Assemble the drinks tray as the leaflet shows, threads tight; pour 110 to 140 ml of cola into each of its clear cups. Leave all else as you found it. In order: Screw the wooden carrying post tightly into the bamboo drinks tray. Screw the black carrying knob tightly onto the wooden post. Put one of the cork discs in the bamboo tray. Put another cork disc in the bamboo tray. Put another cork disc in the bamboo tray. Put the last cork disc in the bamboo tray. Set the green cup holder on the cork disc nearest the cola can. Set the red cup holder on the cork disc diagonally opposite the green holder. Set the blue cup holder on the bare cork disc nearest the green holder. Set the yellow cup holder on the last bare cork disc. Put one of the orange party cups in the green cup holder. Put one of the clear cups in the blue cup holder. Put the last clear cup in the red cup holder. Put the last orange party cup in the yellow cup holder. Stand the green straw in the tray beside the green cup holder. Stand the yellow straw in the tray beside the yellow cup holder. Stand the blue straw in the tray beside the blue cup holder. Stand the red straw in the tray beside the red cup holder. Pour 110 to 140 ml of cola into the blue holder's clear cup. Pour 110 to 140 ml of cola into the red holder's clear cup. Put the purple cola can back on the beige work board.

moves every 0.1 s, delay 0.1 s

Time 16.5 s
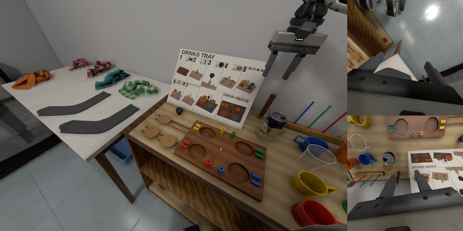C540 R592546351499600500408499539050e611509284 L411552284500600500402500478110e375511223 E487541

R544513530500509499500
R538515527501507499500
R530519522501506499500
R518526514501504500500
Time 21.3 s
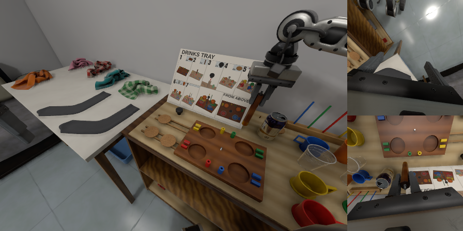C540 R571564333500600500407500537021e617517278 L411552284500600500402500478110e375511223 E487541

R457513468500495500500
R460512470499496500500
R465511473499497501500
R474509480
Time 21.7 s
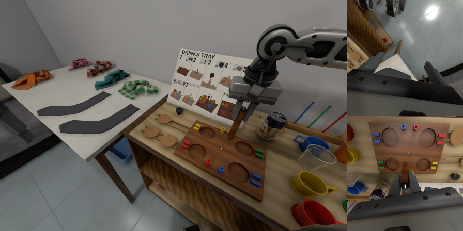C540 R553569320501600500405500531021e615514281 L411552284500600500402500478110e375511223 E487541

R484506487500499501500
R492503494
hold
hold
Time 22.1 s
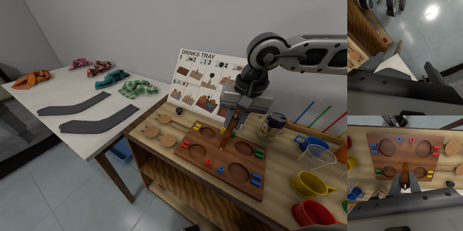C540 R547571315500600501405500530021e613513284 L411552284500600500402500478110e375511223 E487541

hold
hold
hold
hold
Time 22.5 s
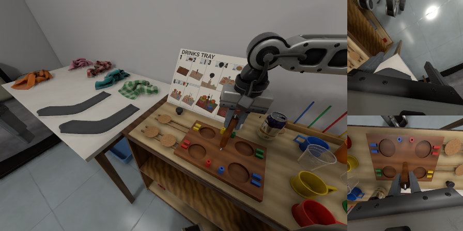C540 R547571315500600500405499530021e612513284 L411552284500600500402500478110e375511223 E487541

R501502500
R501505499
R500506499
R500505500
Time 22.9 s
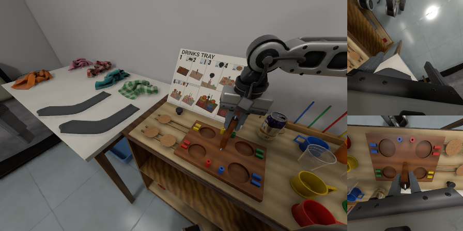C540 R547573315500600500405499530021e613514284 L411552284500600500402500478110e375511223 E487541

R500503500
hold
hold
R500500500
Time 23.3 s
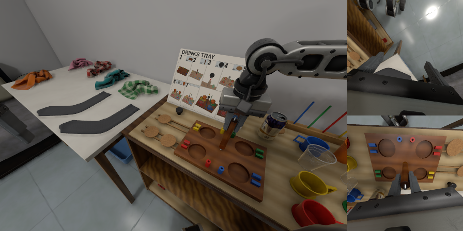C540 R547574315500600500405500530021e613514284 L411552284500600500402500478110e375511223 E487541

R500501500
R500502500
R500503500
R500503500
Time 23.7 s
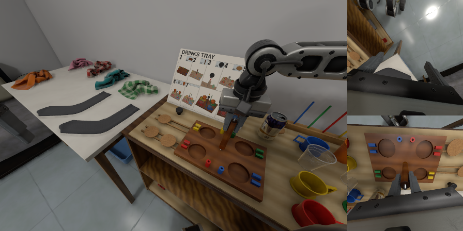C540 R547574315500600500405500530021e613515284 L411552284500600500402500478110e375511223 E487541

R500503500
R500502500
R500501500
hold
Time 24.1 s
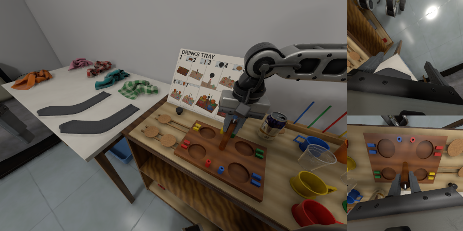C540 R547576315500600500405499530021e613515284 L411552284500600500402500478110e375511223 E487541

hold
R500502500e499496500
R500503500
R500504500
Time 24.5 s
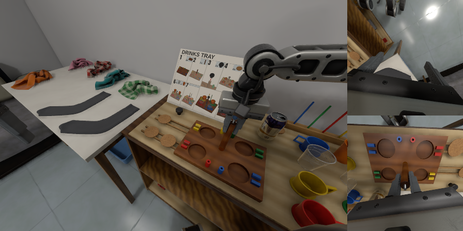C540 R547576315500600500405500530021e613515284 L411552284500600500402500478110e375511223 E487541

R500504500500501500500
R500502500500509500500
R500502500500519500500
R500502500500533500500
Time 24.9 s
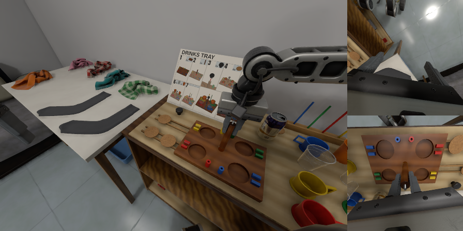C540 R547577315500600500408500539021e612515285 L411552284500600500402500478110e375511223 E487541

R500502500500545500500
R500502500500551500500e499497500
R500502500500552500500
R500502500500552500500
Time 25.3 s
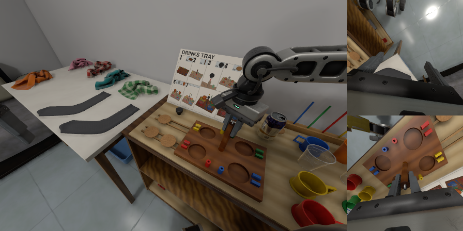C540 R547577315500600500451500587021e612514285 L411552284500600500402500478110e375511223 E487541

R500502500500553500500e499497500
R500502500500553500500
R500502500500552500500
R500502500500552500500e499497500
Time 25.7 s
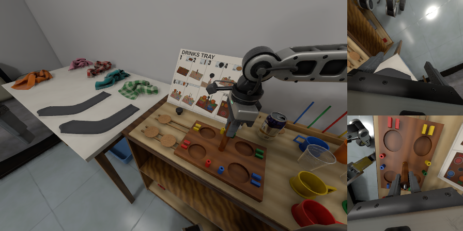C540 R547577315500600500528500596021e612513285 L411552284500600500402500478110e375511223 E487541

R500502500500553500500
R500502500500553500500
R500502500500552500500
R500502500500552500500
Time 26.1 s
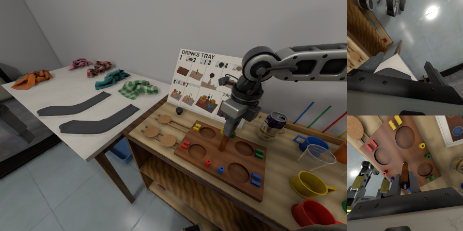C540 R547577315500600500587500549021e612512285 L411552284500600500402500478110e375511223 E487541

R500502500500553500500
R500502500500553500500
R500502500500552500500
R500502500500552500500
